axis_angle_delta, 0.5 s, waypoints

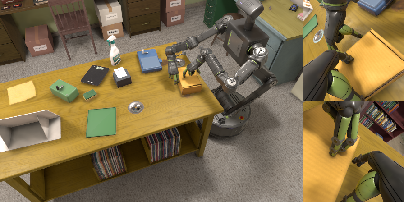R 570 -12 816, 1 0 -100, 14 99 1, 93, tips 15 -7 124, 24 101 126, 7 101 126, -10 40 66, -21 39 60. L 442 28 859, -13 3 -99, -97 21 13, 96, tips 15 12 123, 23 -106 124, 6 -108 125, -10 -40 65, -21 -39 59. Base. Camera 1121 1221 2125, -18 -62 -76, -95 31 -3

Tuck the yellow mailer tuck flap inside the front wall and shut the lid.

right position: 0.0 0.0 0.0; gripper: 9.4; thumb: 0.0 0.0 0.0; index: 0.0 0.0 0.0; middle: 0.0 0.0 0.0; ring: 0.0 0.0 -0.1; little: 0.0 0.0 -0.1
left position: -0.1 0.1 -0.7; rotation: 0.37 0.93 0.02 0.3; thumb: 0.0 0.1 0.0; index: 0.0 -0.1 0.0; middle: 0.0 0.3 0.1; little: 0.1 0.0 0.0
base: 0.0 0.0 0.0
